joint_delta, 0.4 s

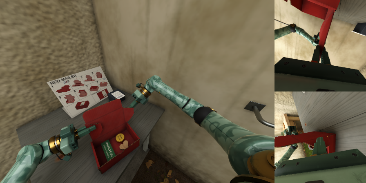R joints 58 41 -39 86 127 -98 45, 545 -175 161, 3 73 -69, 27 -67 -69, 0. L joints 33 28 -31 96 132 -60 126, 501 37 169, 16 -99 0, 98 16 -8, 7. Torso joints 302. Base. Head -26 34. Camera 160 -38 557, 75 -36 -56, -43 -90 0

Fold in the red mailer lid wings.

R466541506585499525526501 L500501499501497503503498
